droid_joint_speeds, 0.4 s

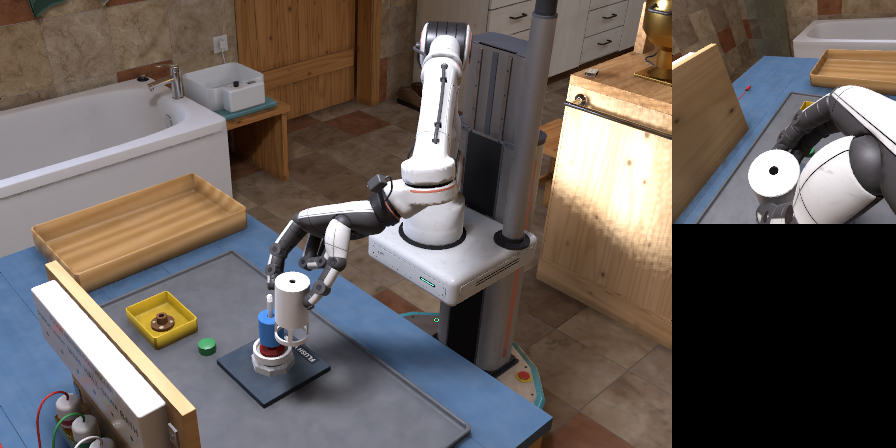R joints -40 13 96 -81 82 133, 671 233 250, 67 11 -73, 16 -99 -1, 52, tips 21 26 177, 34 99 178, 9 100 178, -14 58 83, -31 58 75. Torso joints 374. Base. Camera 1261 1040 972, -55 -66 -51, -76 65 0

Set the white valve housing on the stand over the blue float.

[0.20, -0.34, 0.05, 0.02, 0.11, -0.35, 0.73, 0.000, 0.000, 0.000, 0.000, 0.000, 0.000, 0.000, 0.000, 0.000, -0.002, 0.004, -0.003, -0.001, 0.002, -0.004, 0.000, 0.000, 0.000, 0.000]
